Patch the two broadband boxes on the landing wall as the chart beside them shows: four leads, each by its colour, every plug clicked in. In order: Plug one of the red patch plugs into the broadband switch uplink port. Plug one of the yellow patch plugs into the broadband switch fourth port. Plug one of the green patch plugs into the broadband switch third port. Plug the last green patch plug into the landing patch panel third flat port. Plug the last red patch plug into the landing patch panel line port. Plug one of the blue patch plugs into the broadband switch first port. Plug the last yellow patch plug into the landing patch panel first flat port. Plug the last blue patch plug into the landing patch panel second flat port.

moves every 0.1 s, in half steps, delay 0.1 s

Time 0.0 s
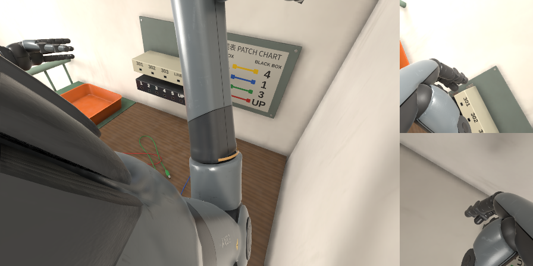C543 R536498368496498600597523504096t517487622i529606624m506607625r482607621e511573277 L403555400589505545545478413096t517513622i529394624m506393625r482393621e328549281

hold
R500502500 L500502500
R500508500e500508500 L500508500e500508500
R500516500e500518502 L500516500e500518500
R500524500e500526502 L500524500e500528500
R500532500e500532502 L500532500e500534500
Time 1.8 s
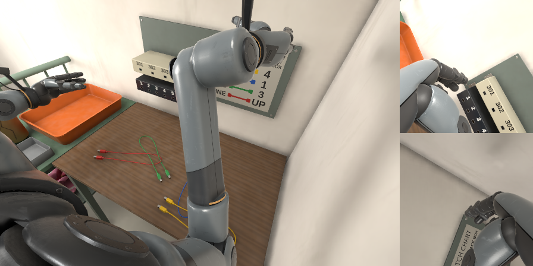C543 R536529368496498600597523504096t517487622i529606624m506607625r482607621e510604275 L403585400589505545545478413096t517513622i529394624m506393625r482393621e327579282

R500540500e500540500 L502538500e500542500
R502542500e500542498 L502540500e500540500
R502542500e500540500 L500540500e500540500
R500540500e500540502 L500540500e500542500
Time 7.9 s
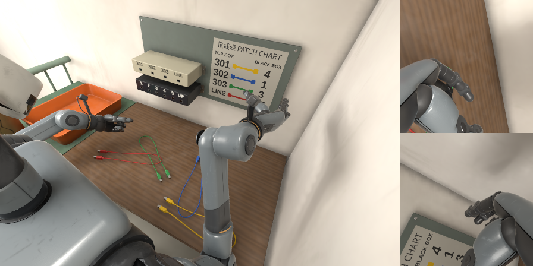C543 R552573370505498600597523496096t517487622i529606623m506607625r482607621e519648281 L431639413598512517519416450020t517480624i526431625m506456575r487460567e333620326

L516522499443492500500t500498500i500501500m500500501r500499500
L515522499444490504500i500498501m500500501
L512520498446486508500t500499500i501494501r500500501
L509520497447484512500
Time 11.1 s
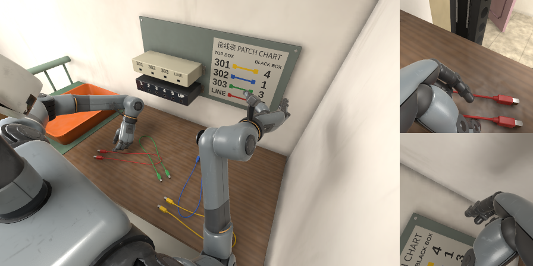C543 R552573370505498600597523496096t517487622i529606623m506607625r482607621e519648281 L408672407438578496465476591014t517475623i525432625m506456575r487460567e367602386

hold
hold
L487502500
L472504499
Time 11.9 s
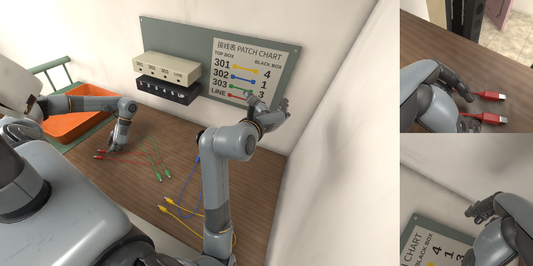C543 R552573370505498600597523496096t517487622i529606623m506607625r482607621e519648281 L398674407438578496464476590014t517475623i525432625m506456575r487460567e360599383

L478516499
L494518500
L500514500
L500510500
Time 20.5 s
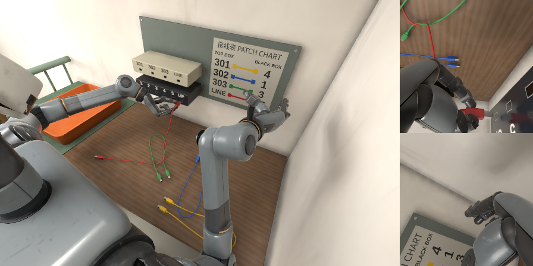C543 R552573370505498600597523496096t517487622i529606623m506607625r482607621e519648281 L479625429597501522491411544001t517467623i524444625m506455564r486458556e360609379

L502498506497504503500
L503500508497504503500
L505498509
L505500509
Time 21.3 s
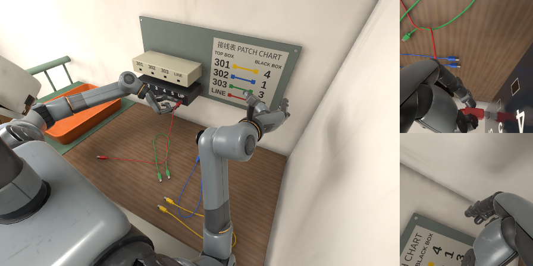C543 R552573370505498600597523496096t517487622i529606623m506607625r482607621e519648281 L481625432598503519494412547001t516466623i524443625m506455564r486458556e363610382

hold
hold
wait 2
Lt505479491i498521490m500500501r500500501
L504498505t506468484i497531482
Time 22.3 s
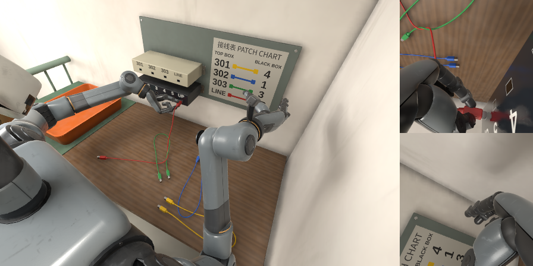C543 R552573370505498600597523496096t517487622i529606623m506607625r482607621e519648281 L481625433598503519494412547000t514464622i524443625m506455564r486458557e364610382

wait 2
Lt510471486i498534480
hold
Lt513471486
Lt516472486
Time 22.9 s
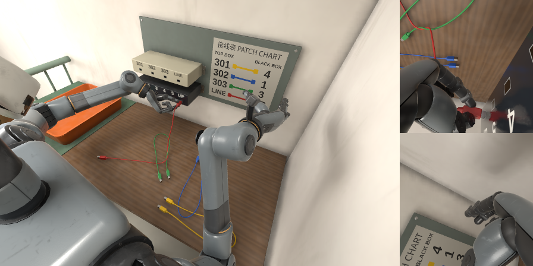C543 R552573370504498600597523496096t517487622i529606623m506607625r482607621e519648281 L481625433598504519494412547000t514463622i524443625m506455563r486458556e365610383

hold
L507500508t515471485
Lt514470485i497535479
hold
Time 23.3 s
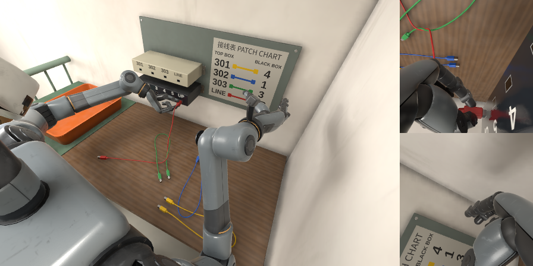C543 R552573369505498600597523496096t517487622i529606623m506607625r482607621e519648281 L481625433598503519494412547000t517464622i524443625m506455563r486458556e365609383

hold
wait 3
L510502511
L511502515
L512502517
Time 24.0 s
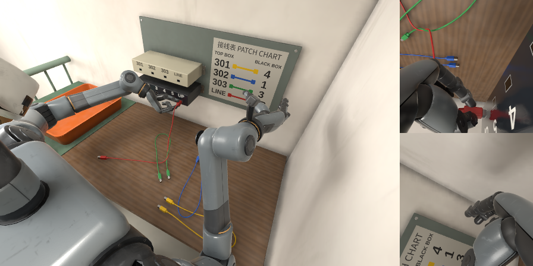C543 R552573369505498600597523496096t517487622i529606623m506607625r482607621e519648281 L481624433598503519494412546000t517464622i524443625m506455563r486458556e365610383

L515502520
L518502521
L518502521
L516504522
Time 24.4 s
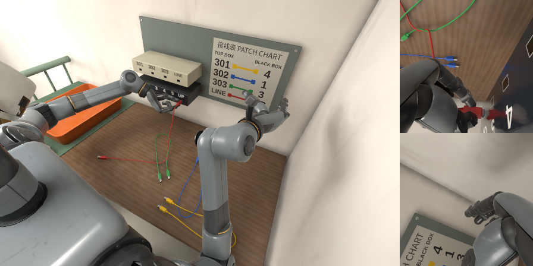C543 R551572369504498600597523496096t517487622i529606623m506607625r482607621e519648281 L481624434598504519494412546000t517464622i524443625m506455563r486458556e366610383

hold
L513502515
hold
R506502506 Lt507476490i498527486
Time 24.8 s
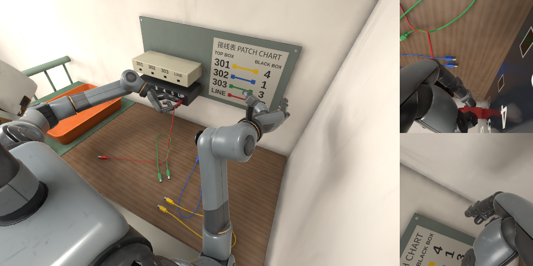C543 R552573369504498600597523496096t517487622i529606623m506607625r482607621e519648281 L482625434598503519494412546000t517464622i524443625m506455563r486458556e366610383

R509494503502500499500 L513502513t502492497i499510496
R513482500503502497500 L511502509t500501500i500499500
R516462492507504496500 L509502503t502502500i500499500
R522442484510508492500 L507502496t502502500i500499500
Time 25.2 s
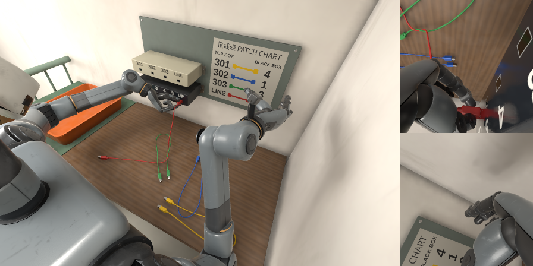C543 R554568368506495600598521495096t517487622i529606623m506607625r482607621e521647283 L483625435598503519494412546002t516467622i525441625m506455563r486458556e366610384

R525422473514510491500e530472526 L499500490t501501500i500498500
R528412465516510490500e536468524 L492500490t501504500i501494500m500500502r500501502
R534414457518512490500e533468523 L491500492t501508501i501492500m500501506r500501505
R539422453516514490500e530470519 L492500494t501508501m500502507r500501505
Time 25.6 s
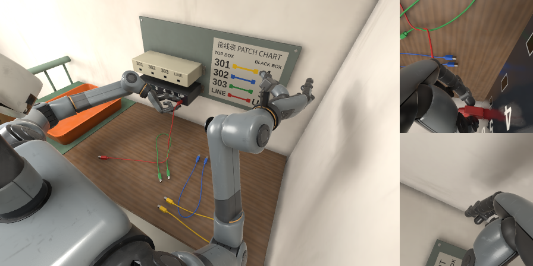C543 R560550361513483598598515489096t517487622i529606623m506607625r482607621e528640289 L482625433598503520493412546009t517472623i525436625m506456566r487459559e365610383

R539434453515514493500e526474514 L485500492t500504501m500501507r500501506
R534448457511514494500 L475500487m500500505r500501505
R526466466507510496500 L462500475t499499500m500499504r500501504
R518482477506506498500 L452500463
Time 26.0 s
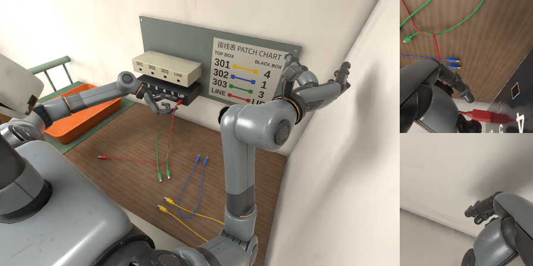C543 R569538351521475594598511481096t517487622i529606623m506607625r482607621e533635291 L475625429598503520493412547014t517475623i525433625m506456574r487460566e359608379

R509492489 L447502448499498503500r500500501
R501498496500502500500 L450504434494496508500r500500501
L464506424489494516500
R500500500 L476508417482490527500
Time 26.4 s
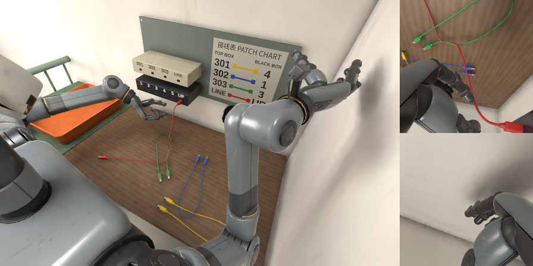C543 R569537350522474594597511480096t517487622i529606623m506607625r482607621e533635291 L466626417597510523498413550014t517475623i525433625m506456575r487460567e346600371

L492512412476486535500
L502516411470484544500
L506518411470482548500
L507518413470482550500
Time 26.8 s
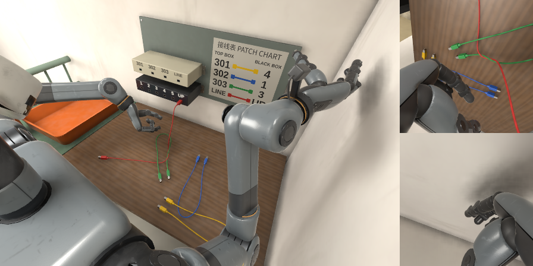C543 R569537350522474594597511480096t517487622i529606623m506607625r482607621e533635291 L464631396582549530517429569014t517475623i525433625m506456575r487460567e347583374

L509520415472482549500
L514522417475482551500
L519524418478482554500
L523526418479482556500
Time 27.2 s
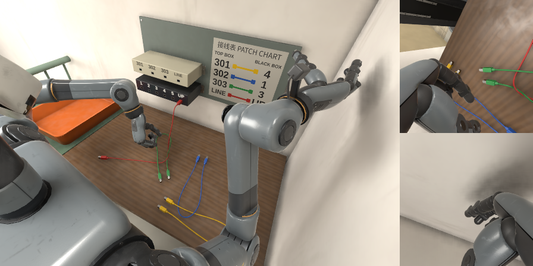C543 R569537351522474594597511480096t517487622i529606623m506607625r482607621e533635291 L465636380557577529529449581014t517475623i525433625m506456575r487460567e363591386

L528528421482482554500
L533530421487482555500
L538532424491480556500
L542536429495476554500
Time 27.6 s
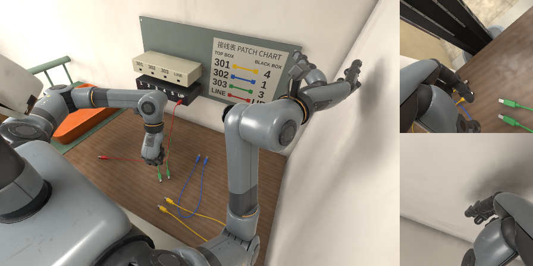C543 R569537351522474594597511480096t517487622i529606623m506607625r482607621e533635291 L471644363517595526534470589014t517475623i525433625m506456575r487460567e394599395

L548540435499474553500
L554542440505472551500
L558544447509470546500e627508470
L558548453512470540500e614504462
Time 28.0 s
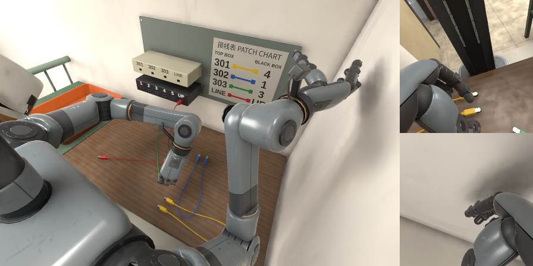C543 R569537351522474594597511480096t517487622i529606623m506607625r482607621e533635291 L480653350474592529524478594014t517475623i525433625m506456575r487460567e424604391

L553552457511472534500e597514455
L547554457510476528500
L537550458504482520500
L525544460500486513500
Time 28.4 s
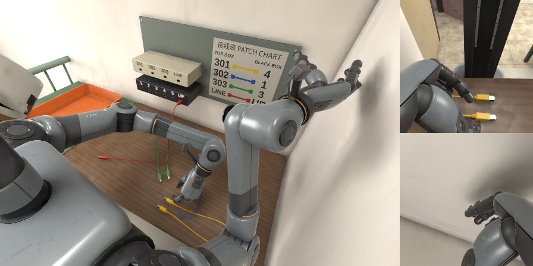C543 R569537350522474594597511480096t517487622i529606623m506607625r482607621e533635291 L490665340446580528512475596014t517475623i525433625m506456575r487460567e442608381

L513532470498492507500
L506520481497496503500
L503510491
hold
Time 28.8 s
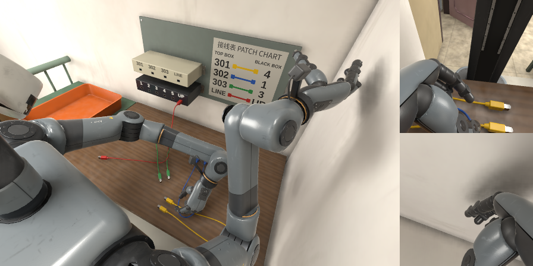C543 R569537351522474594597511480096t517487622i529606623m506607625r482607621e533635291 L491668336443578525510476597014t517475623i525433625m506456575r487460567e445611376

L500500500
hold
L498500501
L490506508
L480512517
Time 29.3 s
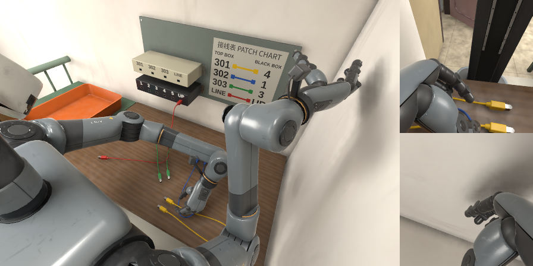C543 R569537350522474594597511480096t517487622i529606623m506607625r482607621e533635291 L491669336444579525510476597014t517475623i525433625m506456575r487460567e444611377

L467520528500498500500
L458526533
L463528529
L477524518
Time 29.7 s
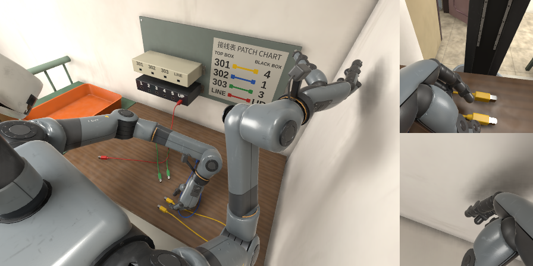C543 R569537351522474594597511480096t517487622i529606623m506607625r482607621e533635291 L483674343443579525509476597014t517475623i525433625m506456575r487460567e437613382

L488522508
L497520503
L500516500
L500512500
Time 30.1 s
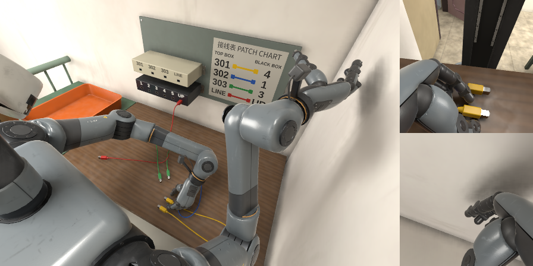C543 R569537350522474594597511480096t517487622i529606623m506607625r482607621e533635291 L482678344443579525509476597014t517475623i525433625m506456575r487460567e436614382

hold
hold
L503500495t500498500i500503500
L504500492t500495500i499505500
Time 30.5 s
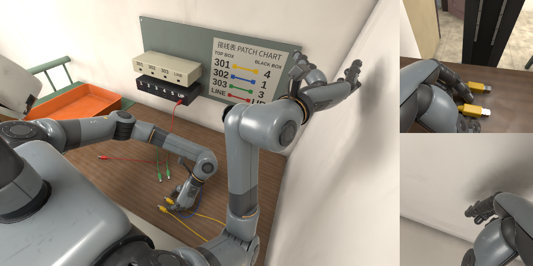C543 R569537350522474594597511480096t517487622i529606623m506607625r482607621e533635291 L482679344443579525509476597013t517475623i525434625m506456575r487460567e436615381

L504500494i499505500
L501500497t500496500i499505500
Lt500496500i499505500
Lt500496500i499505500
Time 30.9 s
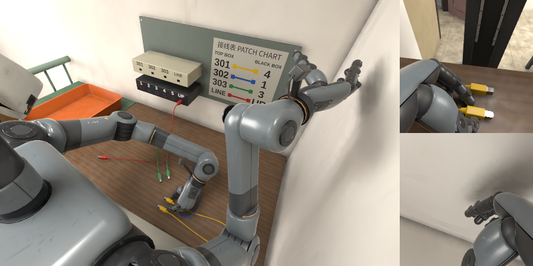C543 R569537350522474594597511480096t517487622i529606623m506607625r482607621e533635291 L482679343443579525509476597004t517469623i525441625m506456575r487460567e436615381

Lt500496500i499506500
Lt501499500i500503499
Lt501494498i499508497m500500499r500500498
Lt501488496i499512494m500500497r500500497
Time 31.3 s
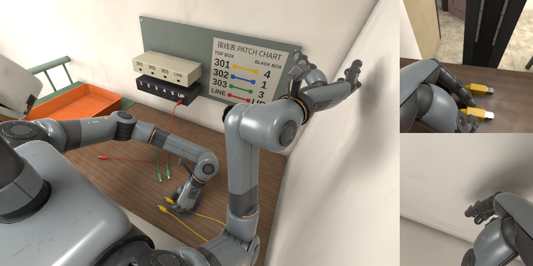C543 R569537350522474594597511480096t517487622i529606623m506607625r482607621e533635291 L482679343443579525509476597002t517468623i524443625m506456574r487460566e436615381

Lt501485495i499513494r500500497
Li499513495m500500497r500500497
Lt503486496m500500497r500500497
Lm500500497r500500497
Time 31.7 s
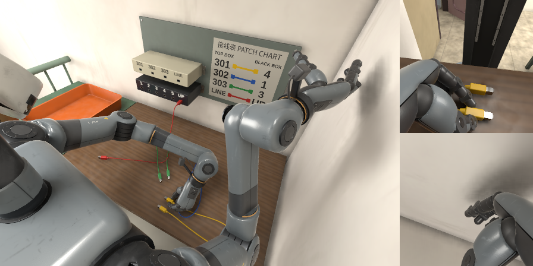C543 R569537350522474594597511480096t517487622i529606623m506607625r482607621e533635291 L482679343443579525509476597000t515466623i524444625m506456570r487460562e436615381

Lm500500497r500500497
hold
L500498500i499514494m500500497r500499497
L500492500
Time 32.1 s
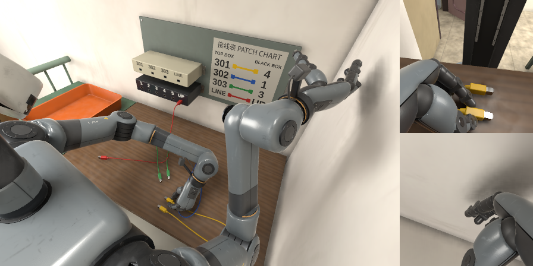C543 R569537351522474594597511480096t517487622i529606623m506607625r482607621e533635291 L482679343443579525509476597000t515466623i524444625m506456566r487459558e436615381

L500482500t504487496m500500497
L501468502499502498500r500499499
L500454506501504496500
L501446516501512491500
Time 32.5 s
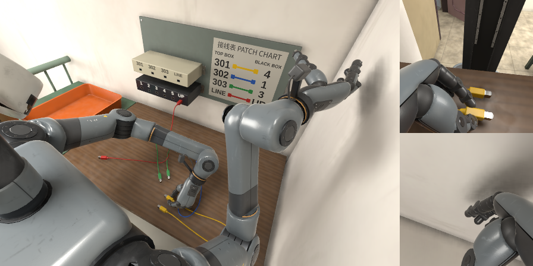C543 R569537351522474594597511480096t517487622i529606623m506607625r482607621e533635291 L482672344445580526510476597000t516467623i524444625m506456564r487458557e435612383

L503442528504522486500
L506442542506532479500
L505446553506540473500
L501448561506544468500
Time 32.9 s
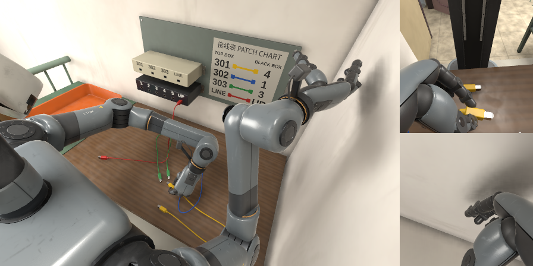C543 R569537350522474594597511480096t517487622i529606623m506607625r482607621e533635291 L484659354470587540530469590000t516467623i524444625m506456564r487458557e432602388

L499450566505546465500
L496452569502546463500
L493452572502544463500
L487452574502542461500
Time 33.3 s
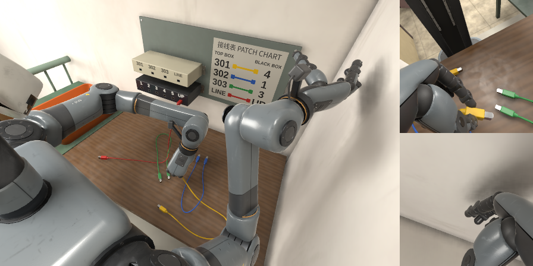C543 R569537350522474594597511480096t517487622i529606623m506607625r482607621e533635291 L485650368505589545547458578000t516467623i524444625m506456564r487458557e419592395

L482452578501540460500
L474454580501536458500
L469456582500534456500
L459460586499532454500
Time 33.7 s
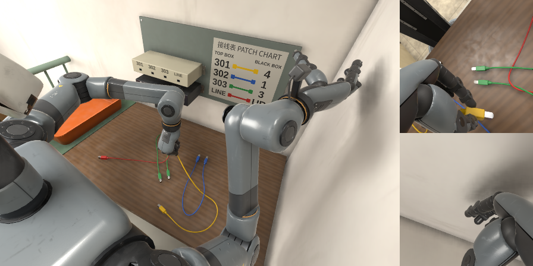C543 R569537351522474594597511480096t517487622i529606623m506607625r482607621e533635291 L481639387549579536550440563000t516467623i524444625m506456564r487458557e392586397

L452462588499530452500
L441464589500524449500
L434466587501520447500
L424472587505514446500
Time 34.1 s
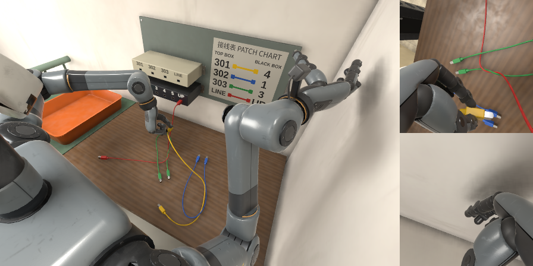C543 R569537351522474594597511480096t517487622i529606623m506607625r482607621e533635291 L469630406581554524534425556000t516467623i524444625m506456564r487458557e361580385

L419476586507508445500
L426482582508504449500
L439488582510502454500
L460496575509502463500
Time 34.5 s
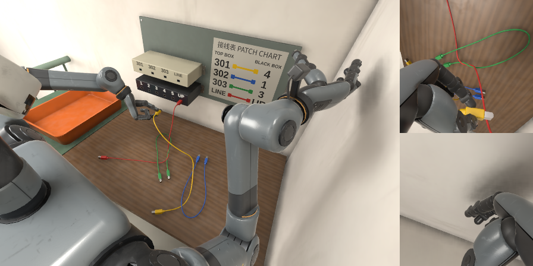C543 R569537350522474594597511480096t517487622i529606623m506607625r482607621e533635291 L456626421594524523509415552000t516467623i524444625m506456564r487458557e347569370

L479500562508502472500
L496502544504504482500
L505500526502504489500
L506500511
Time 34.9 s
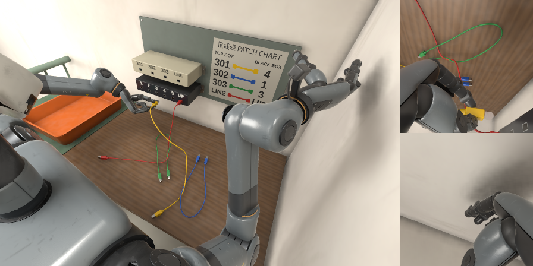C543 R569537351522474594597511480096t517487622i529606623m506607625r482607621e533635291 L454625432597509521497413549000t516467623i524444625m506456564r487458557e347574372

hold
Lt505486496m500499499r500499499
hold
hold
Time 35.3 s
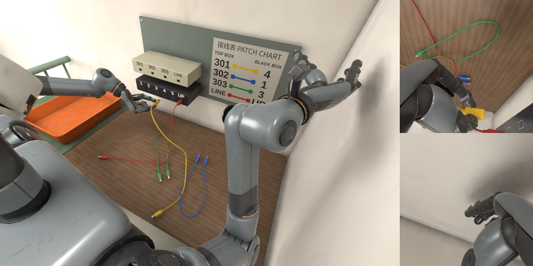C543 R569537350522474594597511480096t517487622i529606623m506607625r482607621e533635291 L454625432597509521497413549001t517467623i524444625m506455563r486457556e347575372

hold
L504500507501502497500
L510500516
L515500527503504495500
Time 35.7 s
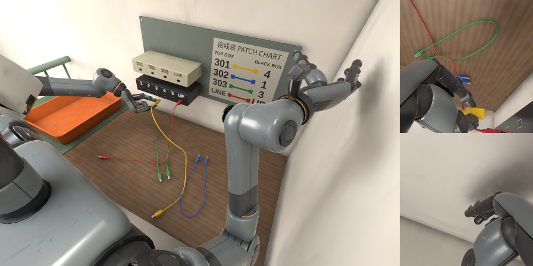C543 R569537350522474594597511480096t517487622i529606623m506607625r482607621e533635291 L456625434598507520496413548001t517467623i524444625m506455563r486457556e348577374

L518500534504504494500
L514500529504504494500
L511498520
L505498509
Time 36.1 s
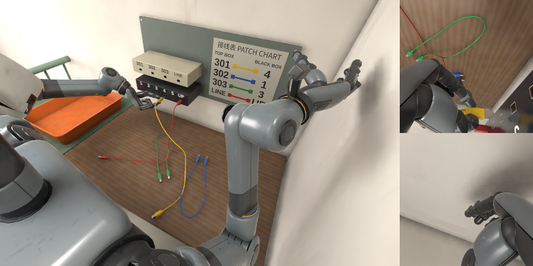C543 R569537351522474594597511480096t517487622i529606623m506607625r482607621e533635291 L459625440598503517495412546001t517467623i524444625m506455563r486457556e351585378

Lt502485496i499513495
L500500500500500500500
hold
hold
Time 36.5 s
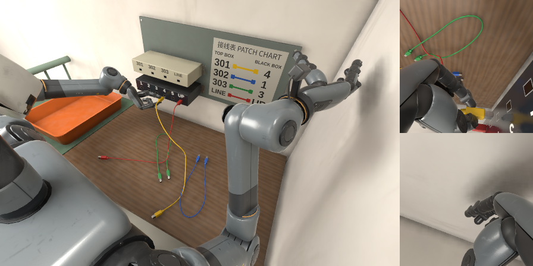C543 R569537351522474594597511480096t517487622i529606623m506607625r482607621e533635291 L459625440598503517495412546001t516466623i524443625m506455563r486457556e352585378

hold
hold
hold
hold
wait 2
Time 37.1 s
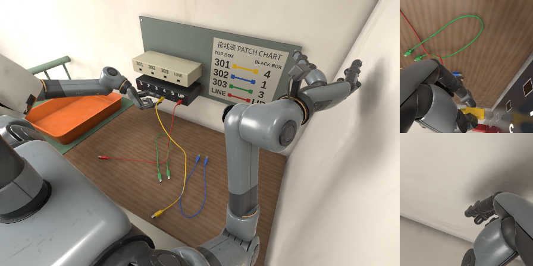C543 R569537351522474594597511480096t517487622i529606623m506607625r482607621e533635291 L459625440598503517495412546000t516466623i524443625m506455563r486457556e352585378

L500498500
L501498502498498501500
L502498506
L503498508498498501500
L503498508
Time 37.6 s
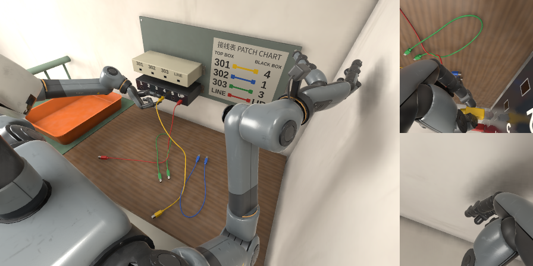C543 R569537351522474594597511480096t517487622i529606623m506607625r482607621e533635291 L459625441598504519494412547000t516466623i524443625m506455563r486457556e352585378

L504500507
L505500509
L506500511t504487495i499514494
L506498511
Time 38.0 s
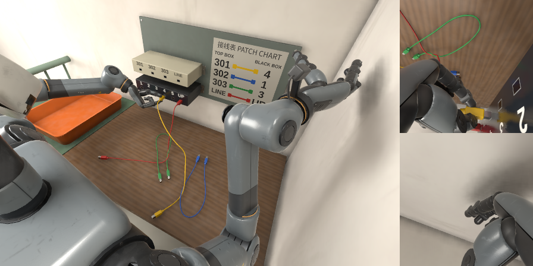C543 R569537350522474594597511480096t517487622i529606623m506607625r482607621e533635291 L460625442598504519495412548000t516465623i524443625m506455563r486457556e354587380

L505498509
hold
L506500504
hold
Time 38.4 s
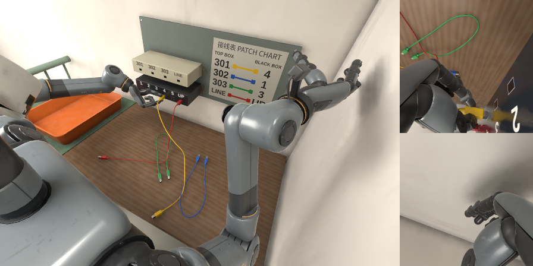C543 R569537350522474594597511480096t517487622i529606623m506607625r482607621e533635291 L460625443598504519495412548000t516465623i524443625m506455563r486457556e354587380

hold
hold
hold
hold
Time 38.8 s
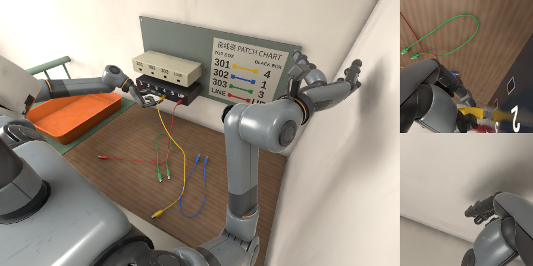C543 R569537350522474594597511480096t517487622i529606623m506607625r482607621e533635291 L460625443598504519495412548000t516465623i524443625m506455563r486457556e354587380

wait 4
L504498505
Lt506479492i498523489m500500501r500500501
L506498504t508469485i498533481
L506498506t508468485i498533480
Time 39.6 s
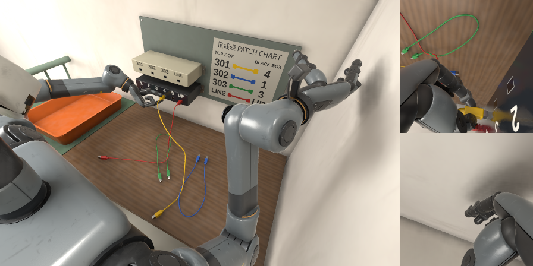C543 R569537350522474594597511480096t517487622i529606623m506607625r482607621e533635291 L460625443598504519495412548000t516465622i524443625m506455564r486457556e354587380

L507496508i497533480
L508496510m500500499
Li497534480
L507496508
